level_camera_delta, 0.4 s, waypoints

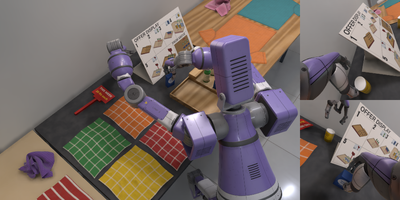R 79 1172 1161, 0 100 0, -53 0 85, 41, tips 16 19 125, 24 75 125, 7 74 125, -10 40 66. L -186 1107 1214, 0 100 0, -3 0 -100, 70, tips 15 -4 124, 24 -90 125, 6 -89 126, -10 -40 66. Base. Camera 1256, -2 77 64, 100 3 0

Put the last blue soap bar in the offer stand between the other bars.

R500505500500500500501t500500500i500500501m500500500r500500499 L500500500500500500501t500500500i500500500m500500500r500500500
